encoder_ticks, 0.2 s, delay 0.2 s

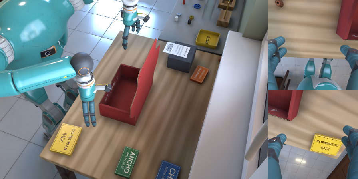R joints 142 71 -91 91 112 -94 104, 550 -207 138, 1 0 -100, 59 -81 1, 111, tips 0 -63 148, 12 65 149, -12 66 149. L joints 130 74 -65 108 -68 105 -11, 469 186 160, 1 -1 -100, 20 -98 1, 107, tips 0 63 146, 12 -62 147, -12 -61 147. Torso joints 302. Base. Camera 1011 -631 1000, -34 53 -78, 84 54 0
3666,2860,1017,3089,3324,974,3230,111,0,-63,148,12,65,149,-12,66,149,3526,2895,1313,3277,1275,3245,1921,107,0,63,146,12,-62,147,-12,-61,147,302,0,0,2048

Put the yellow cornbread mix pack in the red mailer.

3638,2963,1037,3198,3311,977,2853,106,0,-58,147,12,59,148,-12,60,148,3527,2908,1317,3286,1284,3254,1919,79,0,52,146,12,-43,147,-12,-41,146,301,0,0,2048
